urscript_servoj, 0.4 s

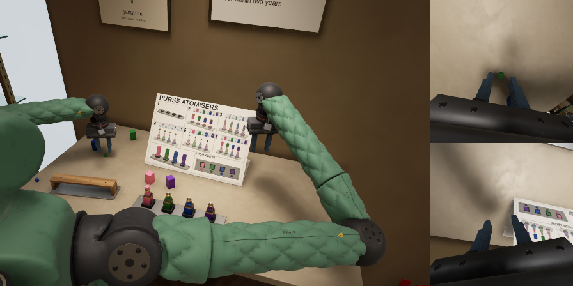R joints -24 82 46 114 91 -112 20, 528 -665 1032, 0 0 -100, 0 100 0, 40. L joints 88 21 -89 95 -92 90 -107, 771 -69 887, 0 0 -100, 1 100 0, 32. Torso joints 565. Base. Camera -342 -317 1638, 82 -17 -54, -16 -99 6
servoj([-0.4257, 1.4255, 0.8001, 1.9967, 1.5948, -1.9534, 0.3451]) # right
rq_move(162) # right
servoj([1.5407, 0.3711, -1.5563, 1.6572, -1.6034, 1.5735, -1.8674]) # left
rq_move(181) # left
set_torso([0.565])
set_base([0.000, 0.000, 0.0000])

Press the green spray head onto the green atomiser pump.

servoj([1.5212, 0.3699, -1.5681, 1.6524, -1.6236, 1.5558, -1.8701]) # left
set_base([0.000, 0.000, 0.0002])
